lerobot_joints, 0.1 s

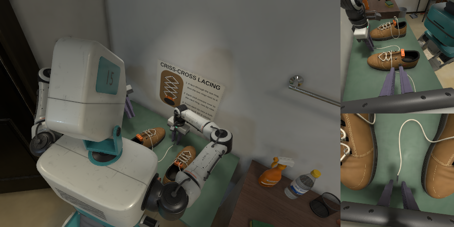R joints 93 22 -108 78 -84 74 71, 527 -112 16, 0 0 -100, 28 96 0, 26. L joints 114 42 -124 80 -27 78 96, 462 158 175, -30 -58 -76, -94 30 14, 15. Torso joints 300. Base. Camera -180 -269 924, 70 21 -68, 37 -92 9
{"right_j1.pos": 93.0, "right_j2.pos": 21.7, "right_j3.pos": -107.6, "right_j4.pos": 78.1, "right_j5.pos": -83.6, "right_j6.pos": 74.5, "right_j7.pos": 71.1, "right_grip.pos": 21, "left_j1.pos": 114.3, "left_j2.pos": 42.1, "left_j3.pos": -124.4, "left_j4.pos": 79.8, "left_j5.pos": -27.2, "left_j6.pos": 78.3, "left_j7.pos": 95.6, "left_grip.pos": 11, "t1.pos": 299.7, "forward.pos": 0.0, "left.pos": 0.0, "turn_left.pos": 0.0}

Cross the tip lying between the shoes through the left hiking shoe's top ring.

{"right_j1.pos": 93.6, "right_j2.pos": 22.8, "right_j3.pos": -107.9, "right_j4.pos": 82.7, "right_j5.pos": -84.4, "right_j6.pos": 74.1, "right_j7.pos": 74.6, "right_grip.pos": 21, "left_j1.pos": 114.3, "left_j2.pos": 42.1, "left_j3.pos": -124.4, "left_j4.pos": 79.8, "left_j5.pos": -27.2, "left_j6.pos": 78.3, "left_j7.pos": 95.6, "left_grip.pos": 11, "t1.pos": 299.7, "forward.pos": 0.0, "left.pos": 0.0, "turn_left.pos": 0.0}
